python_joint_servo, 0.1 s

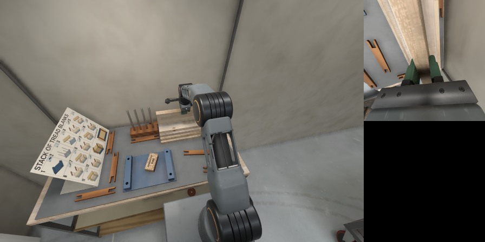R joints -1 44 75 0 46 -90, 662 7 239, 25 0 -97, 97 0 25, 24. Torso joints 588. Base. Head -12 46. Camera 20 150 817, 68 -14 -72, -20 -98 0
arm.servo_j([-0.011, 0.764, 1.317, 0.003, 0.803, -1.567])
arm.gripper.move(0.024)
torso.move(0.588)
base.move(0.000, 0.000, 0.000)
head.move(-0.203, 0.798)

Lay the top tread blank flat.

arm.servo_j([-0.013, 0.655, 1.536, -0.013, 0.533, -1.554])
arm.gripper.move(0.000)
head.move(-0.204, 0.797)
